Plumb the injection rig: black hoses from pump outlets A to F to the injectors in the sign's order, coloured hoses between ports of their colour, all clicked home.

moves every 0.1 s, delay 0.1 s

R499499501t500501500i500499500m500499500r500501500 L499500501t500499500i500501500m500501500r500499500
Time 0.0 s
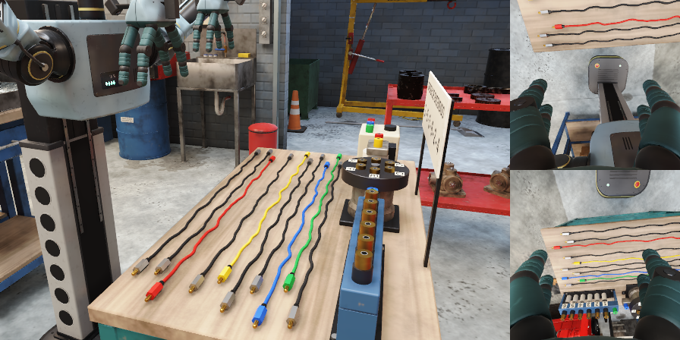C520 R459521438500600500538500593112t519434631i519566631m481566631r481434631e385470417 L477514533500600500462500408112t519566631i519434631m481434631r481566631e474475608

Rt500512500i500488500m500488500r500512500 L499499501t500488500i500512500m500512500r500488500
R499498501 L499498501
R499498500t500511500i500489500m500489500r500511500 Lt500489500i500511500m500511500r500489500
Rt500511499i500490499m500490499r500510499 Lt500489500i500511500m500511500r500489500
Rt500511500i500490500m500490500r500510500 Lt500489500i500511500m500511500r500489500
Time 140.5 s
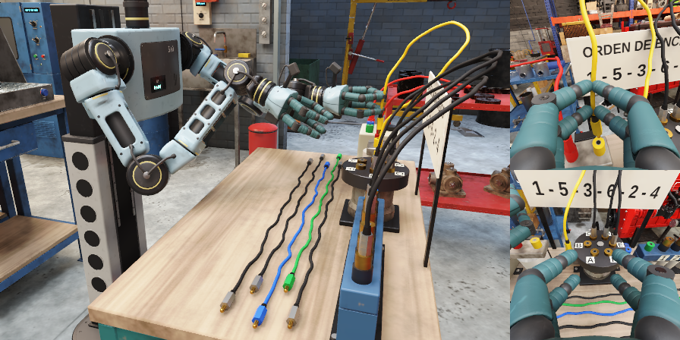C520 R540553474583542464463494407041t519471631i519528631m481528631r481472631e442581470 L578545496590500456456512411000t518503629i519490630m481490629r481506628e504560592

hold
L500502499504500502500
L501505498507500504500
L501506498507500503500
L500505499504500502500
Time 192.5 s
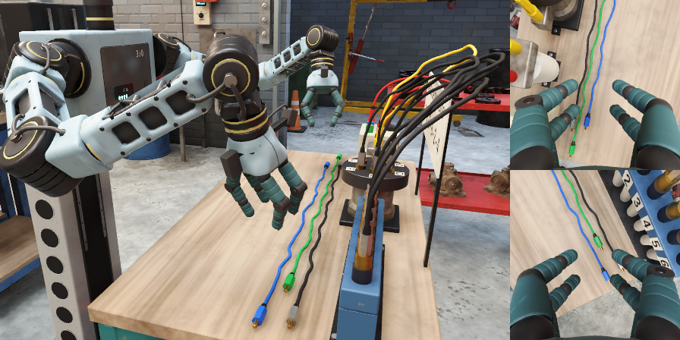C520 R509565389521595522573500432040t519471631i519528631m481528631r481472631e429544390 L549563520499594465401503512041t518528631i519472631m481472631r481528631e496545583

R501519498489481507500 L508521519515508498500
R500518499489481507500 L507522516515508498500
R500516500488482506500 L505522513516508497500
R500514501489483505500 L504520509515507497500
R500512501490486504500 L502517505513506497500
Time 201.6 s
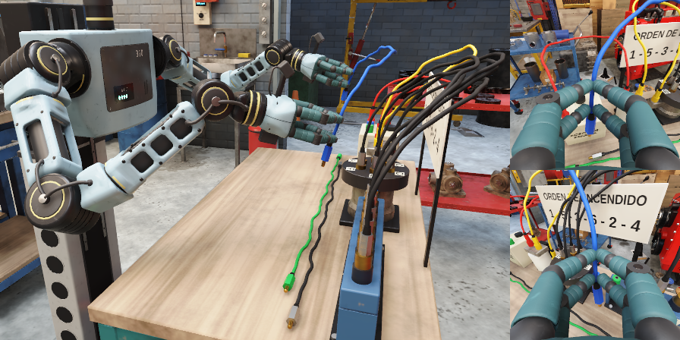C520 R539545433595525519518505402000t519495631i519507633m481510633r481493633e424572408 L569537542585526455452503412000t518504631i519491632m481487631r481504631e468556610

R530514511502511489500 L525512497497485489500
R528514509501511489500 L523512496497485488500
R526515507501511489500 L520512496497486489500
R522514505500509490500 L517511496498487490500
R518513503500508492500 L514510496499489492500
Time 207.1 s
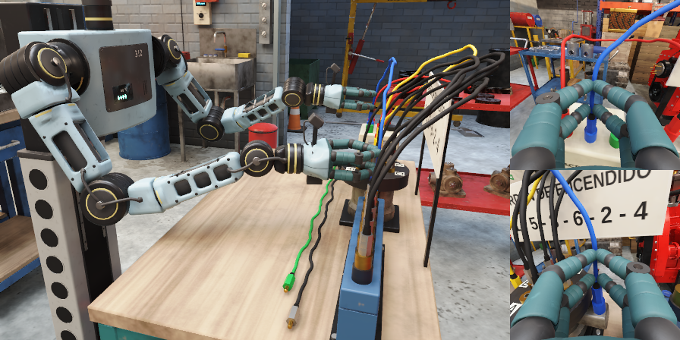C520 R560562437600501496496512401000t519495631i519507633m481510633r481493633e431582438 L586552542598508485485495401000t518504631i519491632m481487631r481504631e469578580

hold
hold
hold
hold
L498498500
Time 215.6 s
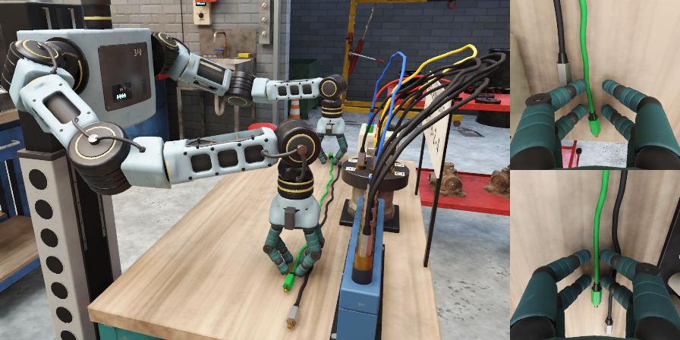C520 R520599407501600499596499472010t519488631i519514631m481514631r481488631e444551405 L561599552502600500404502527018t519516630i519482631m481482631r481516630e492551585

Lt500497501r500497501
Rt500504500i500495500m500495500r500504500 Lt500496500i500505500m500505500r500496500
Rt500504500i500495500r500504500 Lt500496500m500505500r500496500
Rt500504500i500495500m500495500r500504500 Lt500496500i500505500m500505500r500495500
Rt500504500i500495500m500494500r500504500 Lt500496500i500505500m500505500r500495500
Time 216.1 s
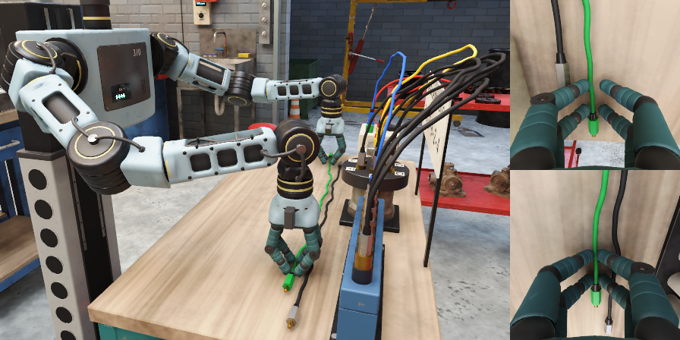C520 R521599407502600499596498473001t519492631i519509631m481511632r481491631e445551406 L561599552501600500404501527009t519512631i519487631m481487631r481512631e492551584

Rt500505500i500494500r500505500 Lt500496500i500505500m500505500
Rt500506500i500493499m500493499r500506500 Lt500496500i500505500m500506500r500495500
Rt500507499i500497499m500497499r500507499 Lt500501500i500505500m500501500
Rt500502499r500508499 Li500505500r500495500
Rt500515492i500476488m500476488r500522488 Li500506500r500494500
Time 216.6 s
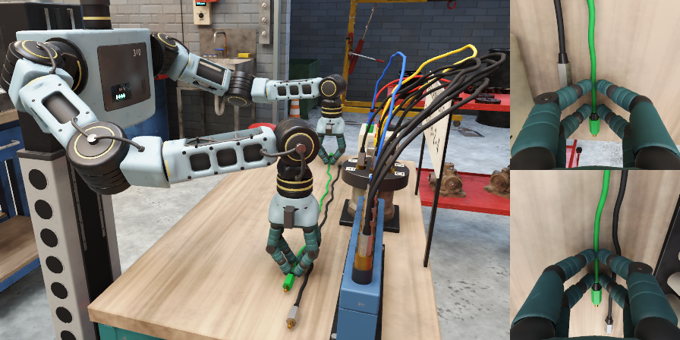C520 R520599407502600500596498473000t519494633i519510633m481512633r481493632e444551405 L561599552502600500404502527002t519508631i519490631m481489632r481509631e492551584

Rt500527482i500459471m500459472r500537472
Rt500534473i500451454m500450454r500546454 Lr500494499
R501511499 L500512500i500507499r500493499
R501505499 L500506500i500507499m500502499
R501496499 L500498500i500507499r500493499
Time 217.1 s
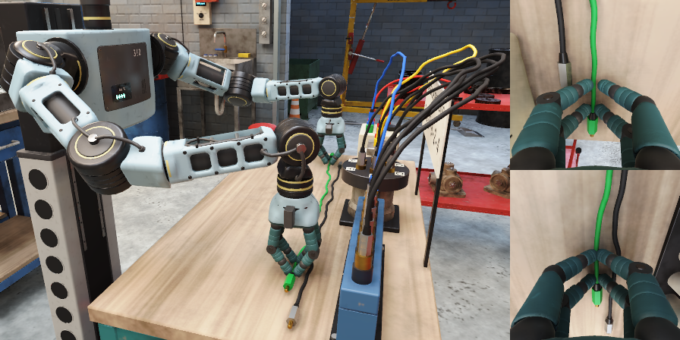C520 R520599407501600499596498472000t519496631i519509632m481512632r481494632e444551406 L561599552502600500403502526004t519511631i519490632m481487632r481507632e492551584

R501484499 L501486500i500507499r500498499
R500473500 L500475500t500495498i500510495m500512495r500489495
R497474501 L498474501t500482491i500527482m500530483r500471481e504489503
R495484501 Lt500480489i500530478m500534479r500468477e503492502
Re501495499 Lt500485493i500523485m500528485r500473483
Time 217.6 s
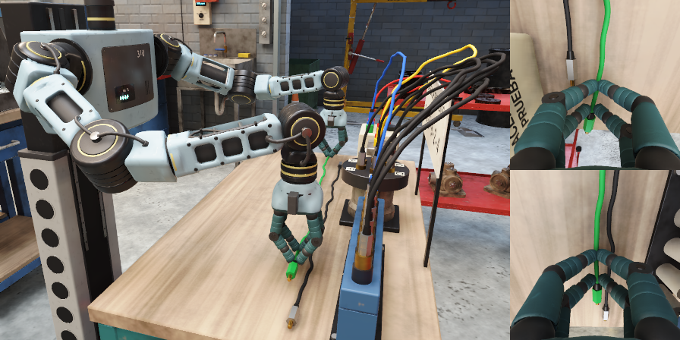C520 R521592407500600500596500472000t519496631i519509632m481512632r481494632e445549404 L562592552501600501404500527000t519509630i519497631m481487632r481505632e493549585

Lt500483491i500527481m500533481r500469479
Lt500480489i500531476m500537476r500465474
Lt500477486i500535471m500541471r500461468
L498499500t500474483i500538466m500544466r500458463
Lt500472480i500540460m500547460r500456457
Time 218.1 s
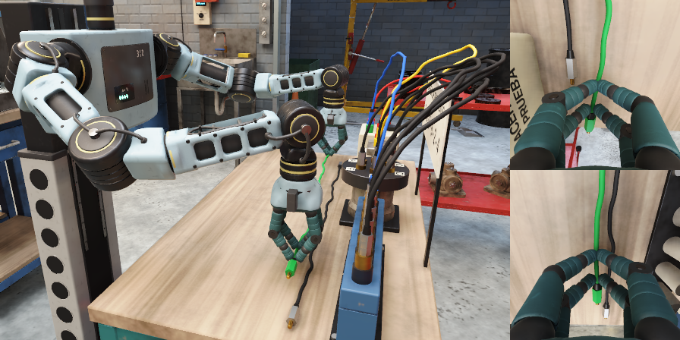C520 R521592407500600500596500472000t519496631i519509632m481512632r481494632e445548404 L562592552500600501404500527000t519508630i519497631m481487632r481505632e493548586

Lt500471479i500541458m500548458r500455455
R499500501
hold
hold
R498500500
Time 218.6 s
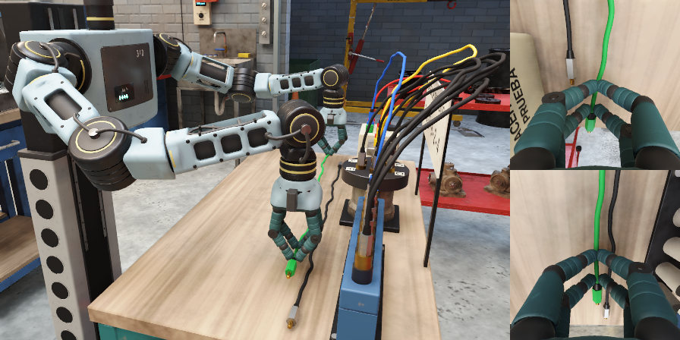C520 R521592407500600500596500472000t519496631i519509632m481512632r481494632e445548404 L562592552500600501404500527000t519508629i519498630m481487632r481505632e493548586

hold
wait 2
R496494500503502499500 L497494501498498500500
R494488501505504498500 L494488502495495501500
R491481501509508497500 L492482503491492502500
R489478502512510496500 L491478503488489502500
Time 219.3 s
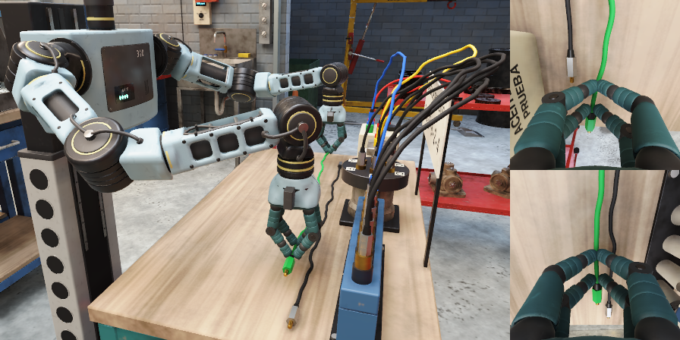C520 R520590407501600502596500470000t519496631i519509632m481512632r481494632e443548403 L561590552500600499403501525000t519508629i519498630m481487632r481505632e493548587

R488476502514512494500 L490476504485486502500
R488474503516514493500 L489474503484485502500
R488473504516515493500 L489473503483484502500
R489472504516515492500 L489473503483484501500
R489473504515515492500 L490473502483483500500
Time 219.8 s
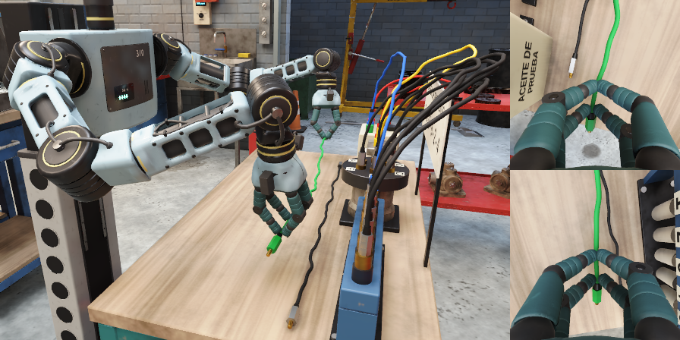C520 R515578409513596523587500451000t519496631i519509632m481512632r481494632e436550398 L557579553500597475400501502000t519508629i519498630m481487632r481505632e489548594

R490472505515515491500 L490472502483483499500
R490472505514515491500 L491472501483483498500
R491472506514514490500 L491472500484484498500
R493472507513514489500 L491473500484484497500
R494472507513514489500 L491472499485484496500
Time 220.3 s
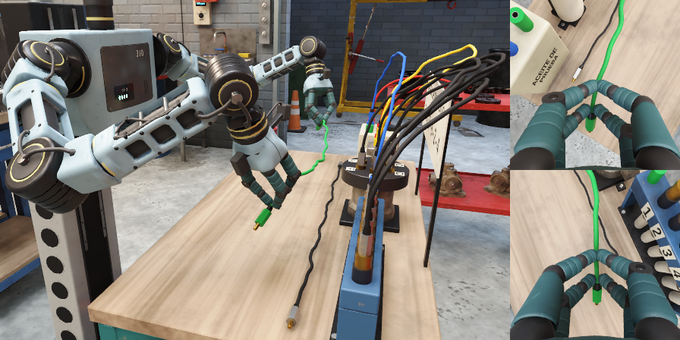C520 R512566411534586537574500433000t519496631i519509632m481512632r481494632e426553394 L553567553511588453403500477000t519508629i519498630m481487632r481505632e482550602

R496472508512514489500 L492472498485484495500
R497472508511514489500e482507497 L493472497485484495500
R500473509510514488500e484506498 L494472496486485495500
R502473510510514488500 L495472495486485494500
R505474511509514487500 L497473493487485493500e485507507
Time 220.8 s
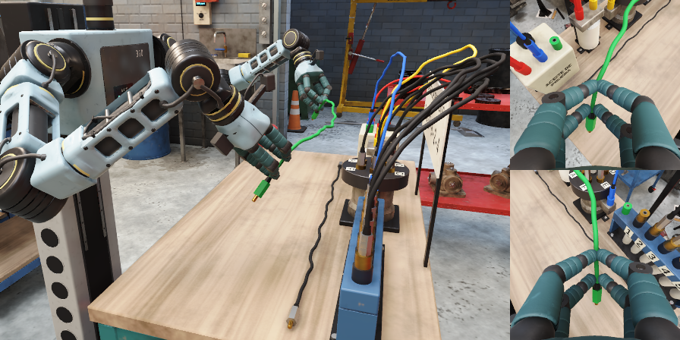C520 R512554415556572541558501419000t519496631i519509632m481512632r481494632e418556392 L551555552530574440411499454000t519508629i519498630m481487632r481505632e474552609

R509475511508514487500 L498474492487484492500
R512478512507513487500 L501474490488485492500
R516480512507513487500 L503475489488485492500
R519484512507513487500 L507477487489486491500
R522487511506513487500 L509480486490485491500
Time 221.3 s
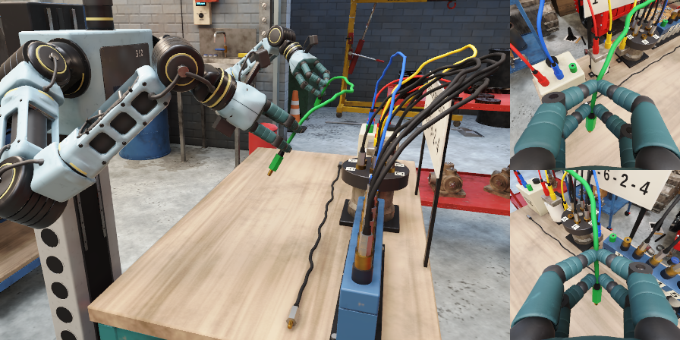C520 R518544420576555535541502409000t519496631i519509632m481512632r481494632e416560394 L552543548552558438424498435000t519508629i519498630m481487632r481505632e468555611

R523491510505513487500 L513483484490486491500
R525494509505512487500 L516487483490486491500
R526498508504512487500 L519491484491486490500
R527501507504512487500 L521496484492486489500
R527504506503512487500 L522500485493486489500
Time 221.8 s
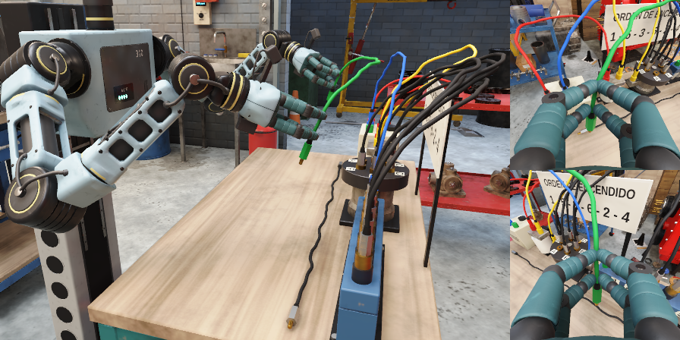C520 R529540424590537523524503403000t519496631i519509632m481512632r481494632e420566400 L560537541572542444439497421000t519508629i519498630m481487632r481505632e469560606

R527506505502512487500 L522503486493486490500
R527509504502512488500 L522506487493486490500
R527510503501512488500 L523508488494486489500
R526512502501512488500 L523511490495486489500
R526513501500512488500 L523512491496486489500
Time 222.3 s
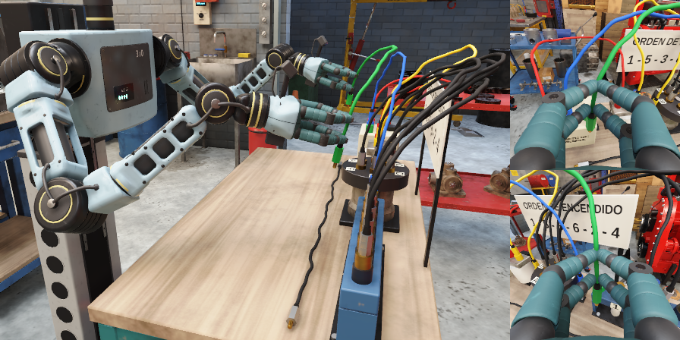C520 R542543425598520507507503400000t519496631i519509632m481512632r481494632e424574411 L570538535587524457457496410000t519508629i519498630m481487632r481505632e471568597

R524513500500512489500 L521513492496486490500
R521513500500512489500 L519513492496486490500
R518512500500511491500 L516512494497487491500
R514511500500509493500 L513511495498489493500e497513469
R511508500499507495500 L510508497499492495500e498508477
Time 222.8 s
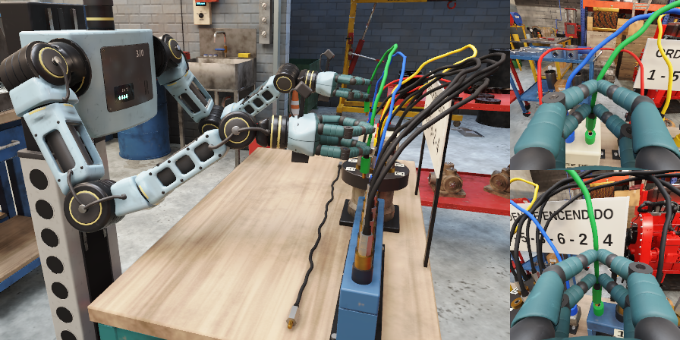C520 R551547425600505492492504400000t519496631i519509632m481511632r481494632e428580427 L579543533596510473473495404000t519508629i519498630m481487632r481505632e470578581

R508506500499505496500 L507506498500495497500
R504504500 L504504498500497498500
hold
hold
hold
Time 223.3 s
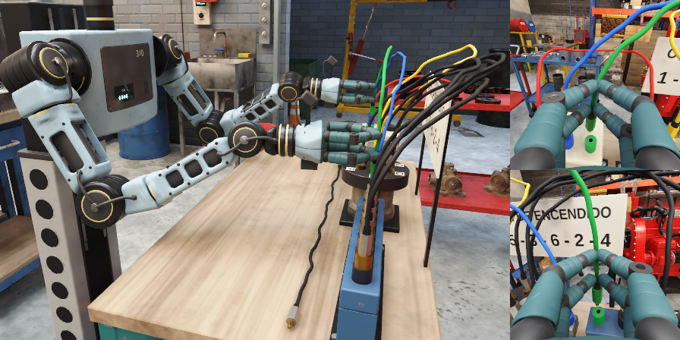C520 R555550425599499485485504401000t519496631i519509632m481511632r481494632e430582435 L583545532598505480481496402000t519508629i519498630m481487632r481505632e469580574

hold
hold
hold
hold
hold
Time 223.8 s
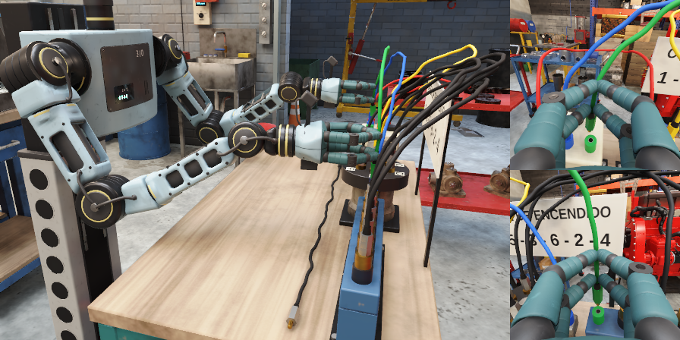C520 R555550424599500485485504401000t519496631i519509632m481511632r481494632e430582435 L583545532598505480481496402000t519508629i519498630m481487632r481505632e469580574

hold
hold
hold
hold
R499499500
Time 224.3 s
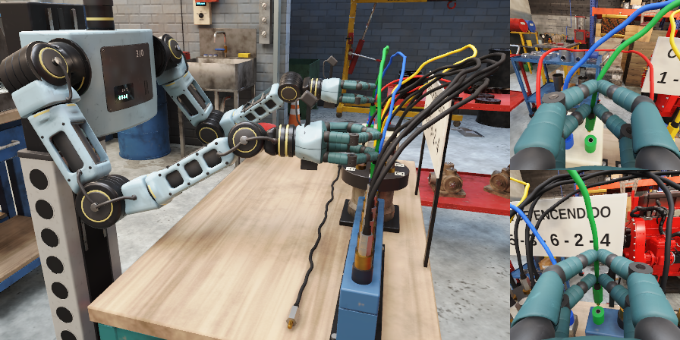C520 R555550424599500485485504401000t519496631i519509632m481511632r481494632e430582435 L583545532598505480481496402000t519508629i519498630m481487632r481505632e469580574

hold
hold
hold
hold
hold
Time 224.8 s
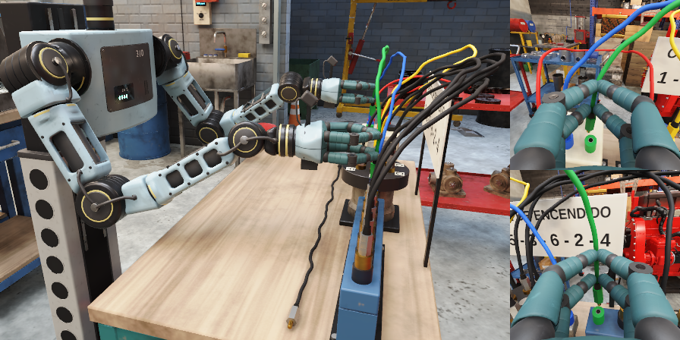C520 R555550424599500485485504401000t519496631i519509632m481511632r481494632e430582435 L583545532598505480481496402000t519508629i519498630m481487632r481505632e469580574

hold
hold
hold
hold
hold
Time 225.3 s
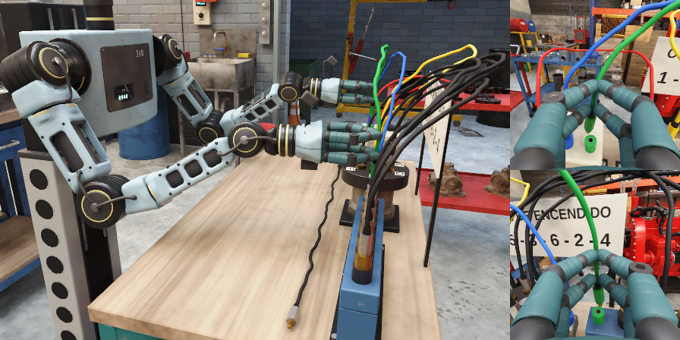C520 R555550424599500485485504401000t519496631i519509632m481511632r481494632e430582435 L583545532598505480481496402000t519508629i519498630m481487632r481505632e469580574

hold
hold
hold
hold
hold
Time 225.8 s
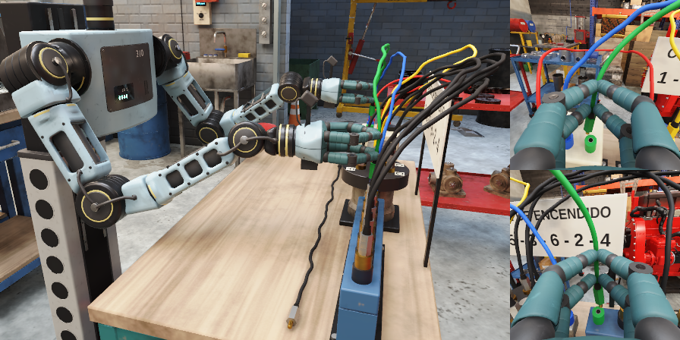C520 R555550424599500485485504401000t519496631i519509632m481511632r481494632e430582435 L583545532598505480481496402000t519508629i519498630m481487632r481505632e469580574

hold
hold
hold
hold
R499502499503500499500 L499501501498500503500
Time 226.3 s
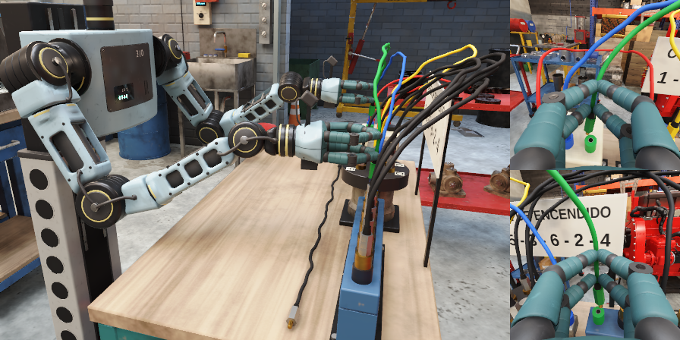C520 R555550424599500485485504401000t519496631i519509632m481511632r481494632e430582435 L583545532598505480481496402000t519508629i519498630m481487632r481505632e469580574

R498504498506500497500 L500502501496500506500
R498506498508500496500 L500504502495500508500
R498506498507500496500 L500504501495500508500
R499505499505500497500 L500504501496500506500
R499504500 L499503500
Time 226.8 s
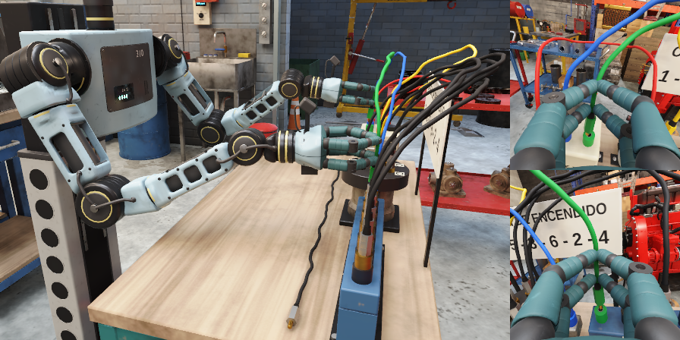C520 R555552424599497485486512402000t519496631i519509632m481511632r481494632e429583437 L583547532597513480481488402000t519508629i519498630m481487632r481505632e470579573

R499505500 L499504500
R499505500 L499505500
R499507500 L499506500
R500507500 L500507500
hold
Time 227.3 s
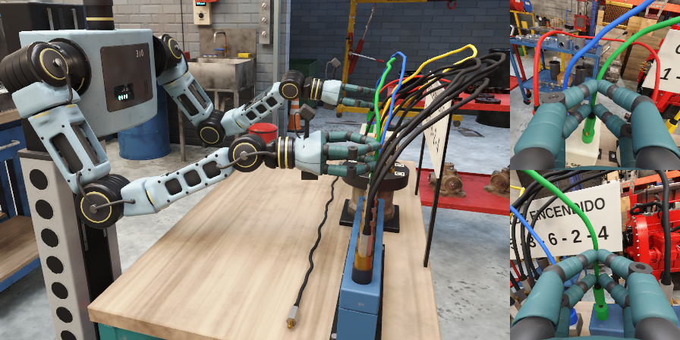C520 R555554424599496485486514402000t519496631i519509632m481511632r481494632e429583438 L583549532597514480481487403000t519508629i519498630m481487632r481505632e470580573

R500504500
hold
hold
hold
hold
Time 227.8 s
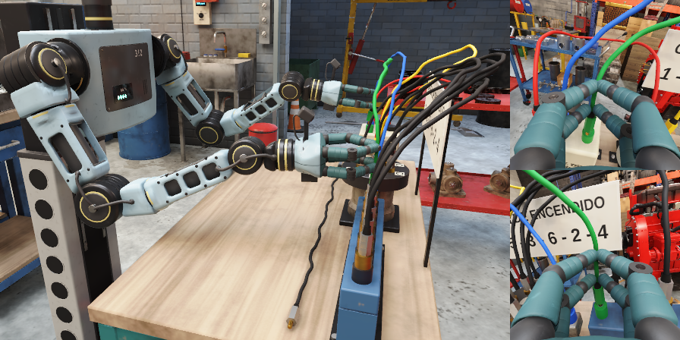C520 R555555424599495485486514402000t519496631i519509632m481511632r481494632e429583438 L583549532597513480481487403000t519508629i519498630m481487632r481505632e470580573

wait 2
L499503501498500498500
L498500501496500494500
L497498502495500492500
L496497501495500491500
L496497501496500493500
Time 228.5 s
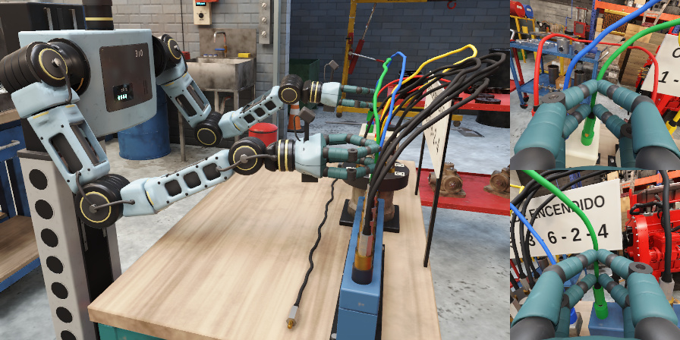C520 R555555424599496485486514402000t519496631i519509632m481512632r481494632e429583438 L583549532598507479480484403000t519508629i519498630m481487632r481505632e467581572

L497499500
L498502499
L499505500
L500507500
L500507500e499500502
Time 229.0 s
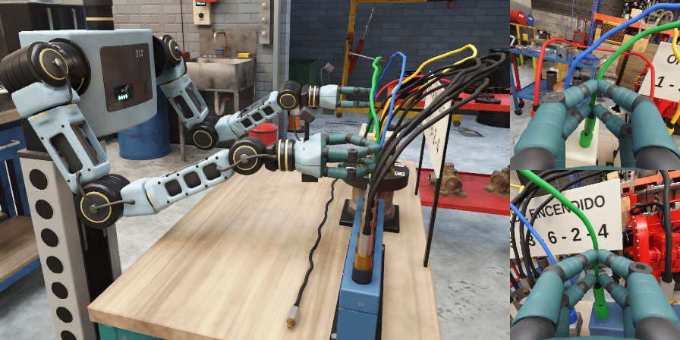C520 R555555424599496485486514402000t519496631i519509632m481512632r481494632e428583438 L582549533598501479479482404000t519508629i519498630m481487632r481505632e465583571

hold
hold
L500504500
Rr500545455
hold
hold
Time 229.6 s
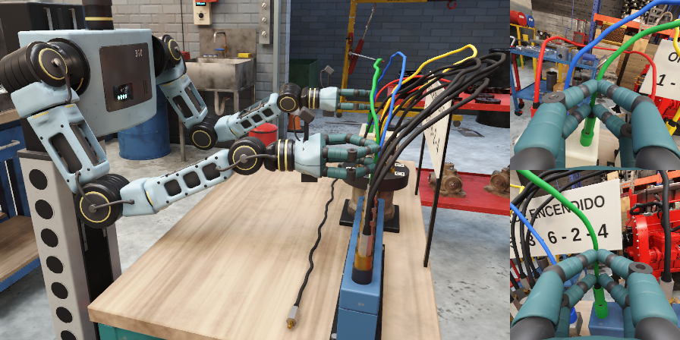C520 R555555424599496485486514402000t519496631i519509632m481512632r481494632e428583438 L582551533598500479479482404000t519508629i519498630m481487632r481504631e464583571

R500502500 L500504499
R500504500 L500506499
R500507500 L501507499
R501510500 L502510499
R502514500 L503512499
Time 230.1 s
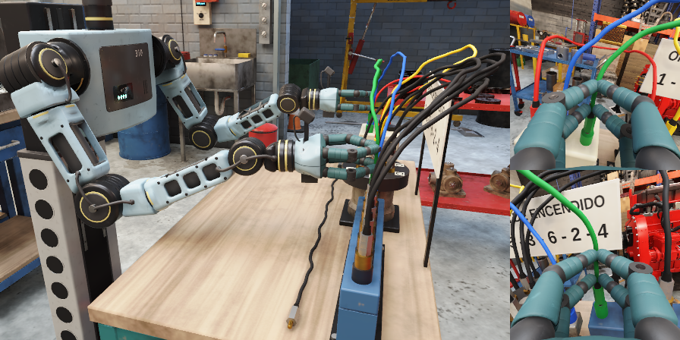C520 R555555424599495485486514402000t519496631i519509632m481512633r481494632e428583438 L582551533598500479479482404000t519508629i519498630m481487632r481504631e464583571

R504516499 L505515499
R503516499 L504515499
R502515500 L503514500
R502512501 L502511499t500472480i500540460m500547459r500456457
R505512502 L503511497
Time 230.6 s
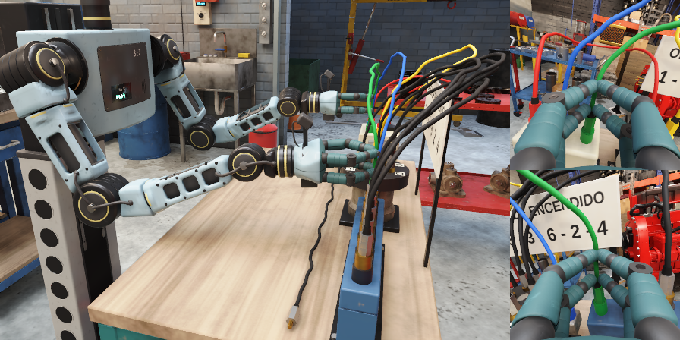C520 R554557424599494485486514402000t519496631i519509632m481512633r481494632e428583439 L582553533598499479479482404000t519508629i519498630m481487632r481504631e464583570

R507512500 L506511496t500475483i500538466m500544465r500459463
R507512498 L508511498t500478487i500534472m500540471r500463470
R506512497 L508511499t500481490i500530478m500536477r500467476
R505513496e498500493 L507512501t500482491i500528480m500534479r500468478
R504513497 L506512501t500482490i500529479m500535478r500467477
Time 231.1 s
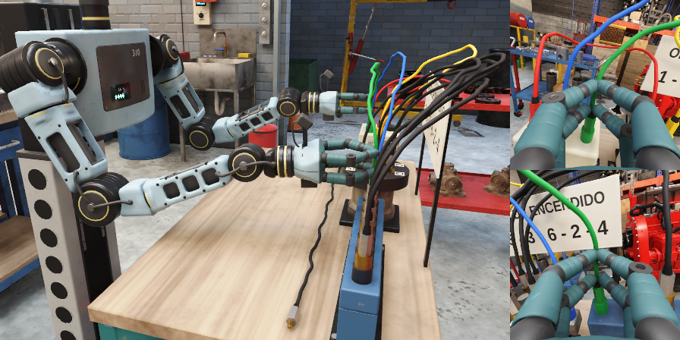C520 R554557424599494485486514402000t519496631i519509632m481512632r481494632e429583439 L582553533598498479479482404000t519508629i519498630m481487632r481504631e464583570

R505513499 L505512499t500481489i500530477m500536476r500466475
R504510499 L504509498t500480488i500531476m500537475r500466474
R503506500 L503505498t500482490i500528479m500534478r500468477
R501502499 L501501499t500486493i500524485m500529484r500473483
R500499500 L500497499t500488495i500520488m500526487r500476486
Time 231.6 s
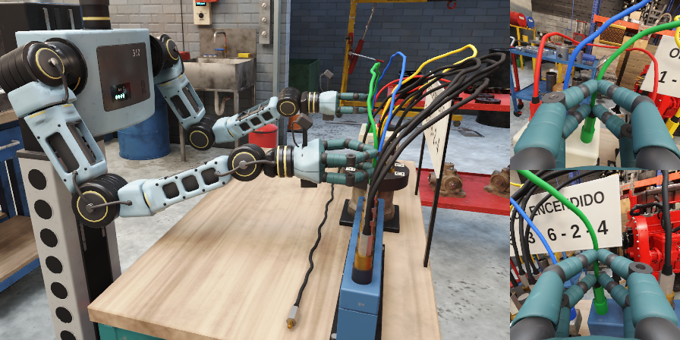C520 R554557424599494485486514402000t519496631i519509632m481512633r481494632e428583438 L582553533598499479479482404000t519508629i519498630m481487632r481504631e464583570

R499498500 L499496500t500487494i500521487m500527486r500475485
Li500522485m500528484r500474483
Lt500486493i500523485m500529484r500473483
Lt500485492i500524483m500530482r500472481
Lt500484492i500525483m500532482r500471481
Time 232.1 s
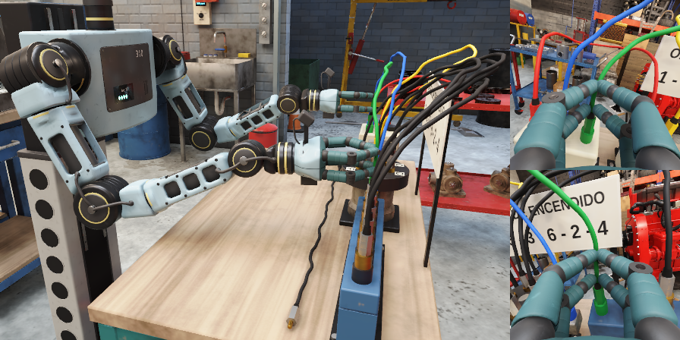C520 R555557424599496485486514402000t519496631i519509632m481512633r481494632e428584438 L582552533598501479480482404000t519508629i519498630m481487632r481504631e464584571

Li500526481m500533480r500470479
R500499499501500505500 L500498500501500504500t500483491i500527480r500469478
R501498499502500512500 L502497499502500512500i500528479m500534478r500468477e517490508
R503497499503500519500t500529479i500455462m500454462r500542462 L503496499504500519500t500485492i500524483m500531482r500472481
R504497499503500522500t500517490i500469481m500467481r500528482 L504496499505500522500t500492497i500511493m500520491r500485491
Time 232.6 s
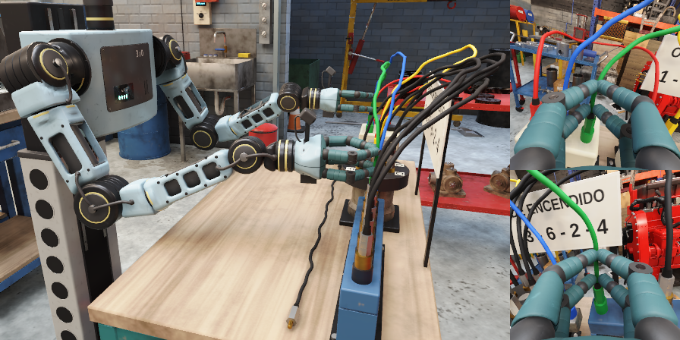C520 R555557424599501485485514402000t519496631i519509632m481512633r481494632e429583437 L582552533598506479480482404000t519508629i519498630m481487632r481504631e465582572

R500497499503500520500t500493499i500500497m500497496r500497497 L500496500504500520500t500506501i500490500m500501498r500507499
R493498500502500516500t500489500i500506499m500503499r500491499 L493496501503500515500t500507502i500488501m500498499r500510500
R481497502502500511500t500486500i500511499m500507498r500487499e500498492 L481496503502500511500t500515502i500482501m500490499r500519500
R468494505501500508500t500485501i500512501m500510500r500488501 L468494506502500508500i500489501m500492500r500512500
R463492505501498506500t500488500i500512500m500511500r500488500 L465493507502501506500t500514500i500488500m500489500r500512500
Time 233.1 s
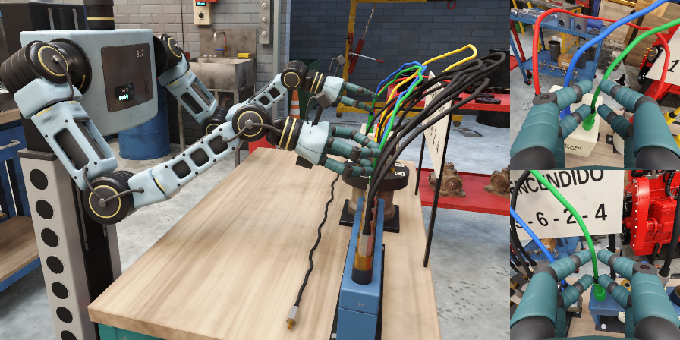C520 R554556424595528486481513403010t519486631i519513631m481513631r481487631e434579433 L581551533593532480485483403012t519515631i519487631m481485631r481514631e474577573

R467492504500496504500t500489500i500512500m500512500r500488500 L471493505501503505500i500489500m500490500r500509500e494501512
R473492502500493504500t500494500 L479494503502506505500t500505500
R477493500500489505500 L484495502502510507500i500495500
R478493497500485507500i500502500r500498500 L484495503504514509500
R477493495499483509500 L483494503504517511500
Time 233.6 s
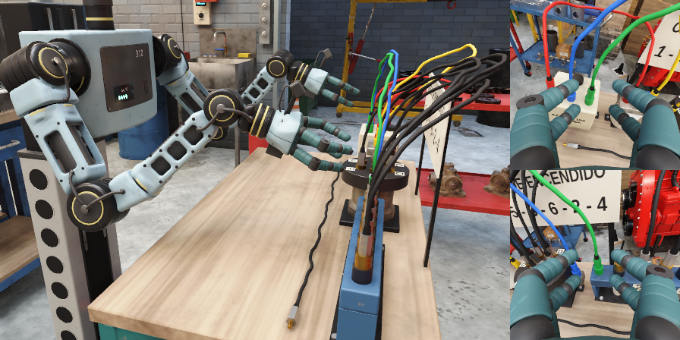C520 R540553426593535492487513402040t519472631i519528631m481527631r481472631e428581428 L570549535588541476481484403040t519529631i519472631m481472631r481527631e472577578

R477493493498481509500 L483494503505518511500
R478494491498481510500 L483494502506519511500
R479496488498481510500 L484496502507519511500
R480497486497481510500 L484496502508519511500
R482499483496481510500 L484499501508519510500
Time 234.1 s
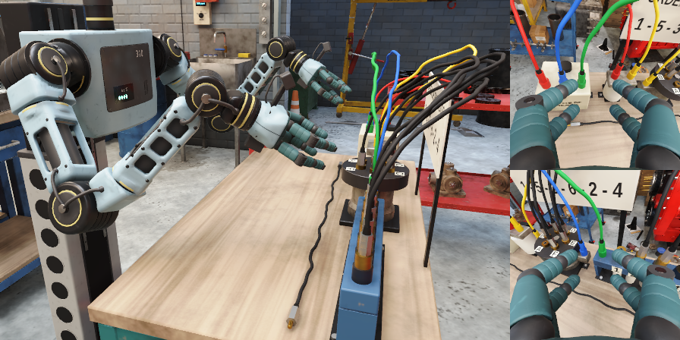C520 R531552423586548515512510401040t519472631i519528631m481528631r481472631e427576416 L562547536572556458458487410041t519529631i519472631m481471631r481528631e476571585

R484500481496482510500 L484501501508519510500
R487502480495482511500 L486505499509519509500
R489503479495483510500 L489508498509519509500
R491505479494483510500 L493512497510519508500
R492506479493483510500 L497514497510519508500
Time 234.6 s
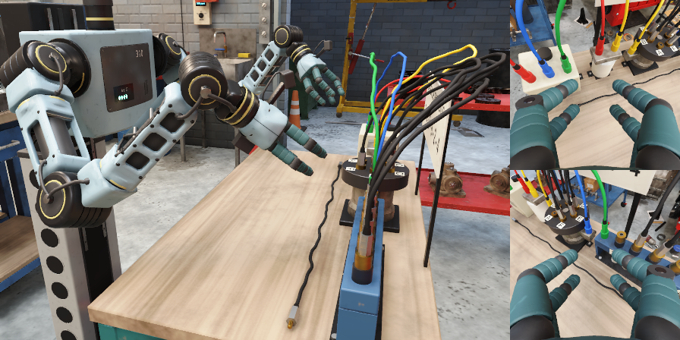C520 R524553416571562533537507407040t519472631i519528631m481528631r481472631e428568407 L556549535549571450436491424041t519529631i519472631m481471631r481528631e481565588

R494506479492483510500 L500515497511519507500
R495507479492484510500 L503515496511519507500
R496508479492484510500 L504515496511519506500e515480498
R496509479491485510500 L505515496511519505500e515477500
R497510480490485510500 L505515497512519504500e515477498
